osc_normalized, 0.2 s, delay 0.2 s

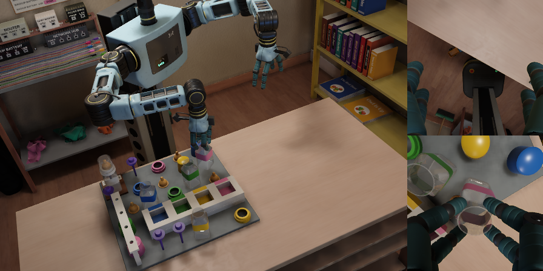R 472 -250 147, 0 0 -100, -42 91 0, 17, tips 19 -17 130, 19 17 130, -19 18 130, -19 -17 130. L 539 91 254, 0 0 -100, 0 -100 0, 112, tips 19 66 131, 19 -66 131, -19 -66 131, -19 66 131. Base. Camera 1221 -1055 1107, -52 56 -64, 79 60 -11

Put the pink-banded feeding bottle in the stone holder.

[0.278, -0.140, 0.029, -0.007, 0.003, -0.306, 0.96, 0.000, 0.000, 0.000, 0.000, 0.000, 0.000, 0.000, 0.000, 0.000, 0.000, 0.000, 0.000, 0.000, 0.000, 0.000, 0.000, 0.000, 0.000, -1.00, 0.000, 0.000, 0.000, 0.000, 0.000, 0.000, 0.000, 0.000, 0.000, 0.000, 0.000, 0.000, 0.000, 0.000, 0.000]
